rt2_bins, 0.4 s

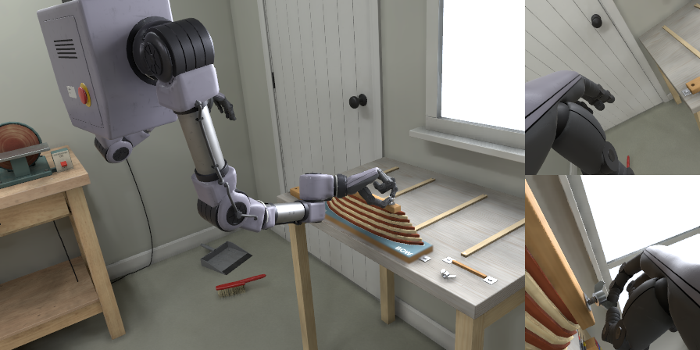R 554 -303 131, 34 -74 -59, 79 -12 60, 0, tips 15 37 108, 21 54 109, 5 45 63, -12 43 55, -28 40 51. L 459 354 294, 1 0 -100, -100 1 -1, 96, tips 15 12 123, 26 -105 124, 5 -106 125, -16 -106 122, -39 -100 104. Base. Camera -357 -947 661, 56 75 -36, 76 -63 -13

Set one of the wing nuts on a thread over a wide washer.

0 127 130 129 86 101 131 255 128 128 128 128 128 128 128 128 128 128 128 128 128 128 128 128 128 128 128 128 128 0 128 128 128 128 128 128 128 128 128 128 128 128 128 128 128 128 128 128
